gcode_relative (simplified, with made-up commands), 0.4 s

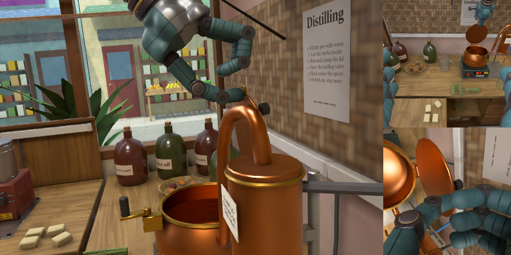R 251 -707 487, -10 -61 -78, -8 -78 62, 0, tips 0 2 231, 37 18 174, 0 18 173, -37 18 174. L 556 110 613, -1 -98 -21, -100 1 0, 202, tips 0 120 232, 37 -117 234, 0 -117 234, -37 -117 234. Camera -389 -523 556, 97 -14 -20, -16 -98 -8

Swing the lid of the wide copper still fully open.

T1 G91 G1 X-0.1 Y-41.8 Z2.9 A-1.2 B-2.3 C1.8 S0.0
T1 M100 (thumb) 0.0 -1.5 0.1
T2 G91 G1 X0.2 Y-0.6 Z-0.1
